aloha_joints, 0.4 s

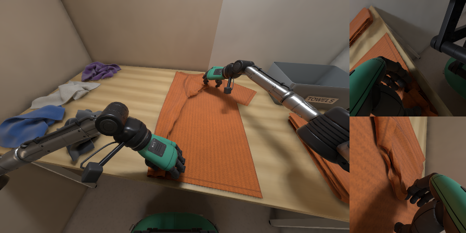R joints 82 31 -62 54 77 -42 -60, 784 -218 25, 51 -21 -83, 46 88 6, 44, tips 15 17 125, 21 76 126, 4 77 126, -12 77 122, -28 79 109. L joints 60 50 -58 135 88 -74 -34, 305 30 23, 0 -1 -100, 31 95 -1, 45, tips 15 -17 124, 21 -77 125, 4 -76 125, -13 -77 122, -28 -79 109. Torso joints 163. Base. Head 0 34. Camera 188 0 402, 67 0 -74, 0 -100 0
[1.043, 0.864, -1.013, 2.349, 1.544, -1.289, -0.596, 0.47, 0.015, -0.017, 0.124, 0.021, -0.077, 0.125, 0.004, -0.076, 0.125, -0.013, -0.077, 0.122, -0.028, -0.079, 0.109, 1.432, 0.550, -1.086, 0.949, 1.353, -0.731, -1.046, 0.46, 0.015, 0.017, 0.125, 0.021, 0.076, 0.126, 0.004, 0.077, 0.126, -0.012, 0.077, 0.122, -0.028, 0.079, 0.109, 0.163, 0.000, 0.000, 0.000, -0.002, 0.602]

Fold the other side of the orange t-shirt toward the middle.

[1.054, 0.809, -1.038, 2.338, 1.504, -1.293, -0.554, 0.47, 0.015, -0.017, 0.124, 0.021, -0.077, 0.125, 0.004, -0.076, 0.125, -0.013, -0.076, 0.122, -0.028, -0.079, 0.109, 1.421, 0.567, -1.051, 0.925, 1.416, -0.751, -1.153, 0.46, 0.015, 0.017, 0.125, 0.021, 0.076, 0.126, 0.004, 0.077, 0.125, -0.012, 0.077, 0.122, -0.028, 0.079, 0.109, 0.163, 0.000, 0.000, 0.001, -0.002, 0.602]
